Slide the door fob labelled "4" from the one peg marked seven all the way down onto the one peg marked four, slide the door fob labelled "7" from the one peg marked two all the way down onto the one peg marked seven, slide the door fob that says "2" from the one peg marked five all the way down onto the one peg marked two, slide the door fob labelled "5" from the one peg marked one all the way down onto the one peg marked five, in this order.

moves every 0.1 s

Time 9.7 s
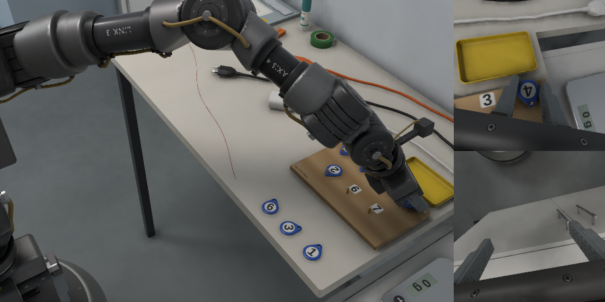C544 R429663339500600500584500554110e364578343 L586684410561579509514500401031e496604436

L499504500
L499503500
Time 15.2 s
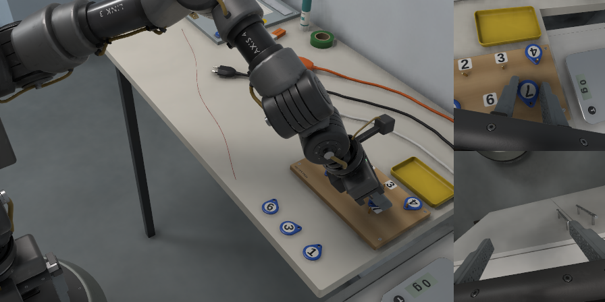C544 R429663339500600500584500554110e364578343 L569680407561579509515500401031e492593441

hold
hold
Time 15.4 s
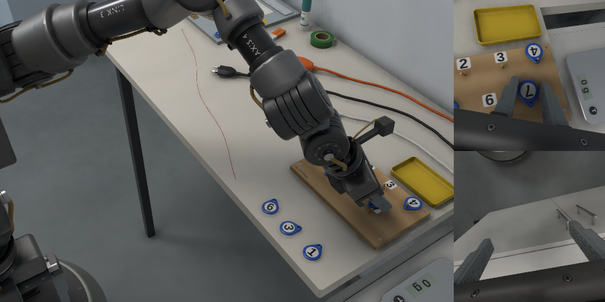C544 R429663339500600500584500554110e364578343 L569681408561579509514500401031e492593442

hold
hold
L500499500
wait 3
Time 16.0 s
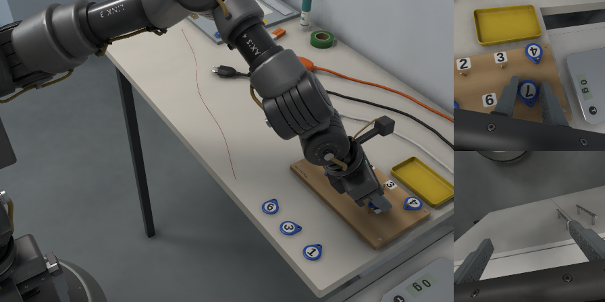C544 R429663339500600500584500554110e364578343 L569680407561579509514500401031e492593442

hold
L500501500
L500502500
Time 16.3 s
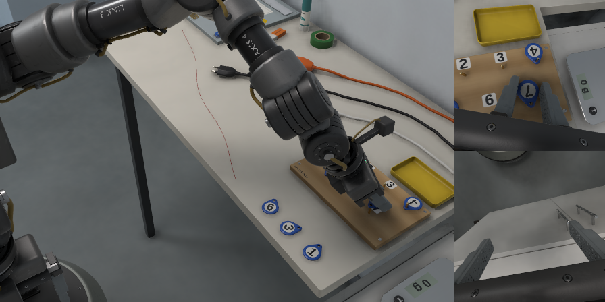C544 R429663339500600500584500554110e364578343 L569681407561579509514500401031e492593441

L500502500
L500502500
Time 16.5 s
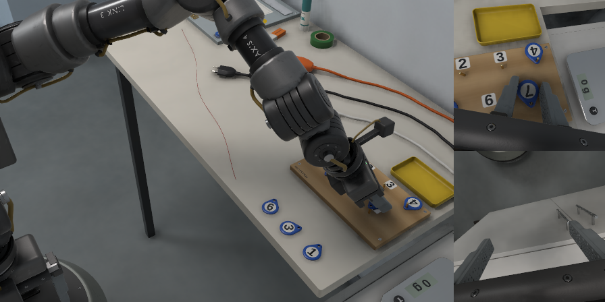C544 R429663339500600500584500554110e364578343 L569681407561579509514500401031e493594441

L499502500
L499503500
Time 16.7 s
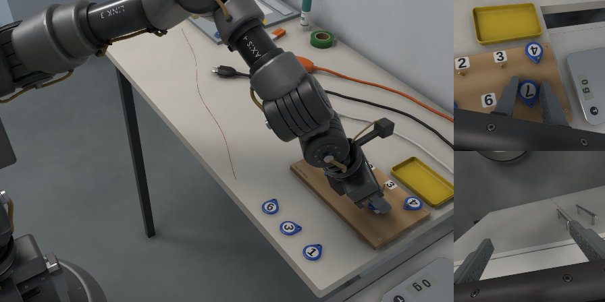C544 R429663339500600500584500554110e364578343 L569682407561579509514500401031e493594441

L499504500
L500505500
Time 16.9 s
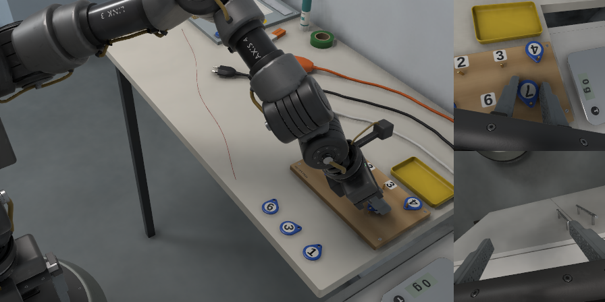C544 R429663339500600500584500554110e364578343 L569683407561579509514500401031e493594441

L500505500
L500505500
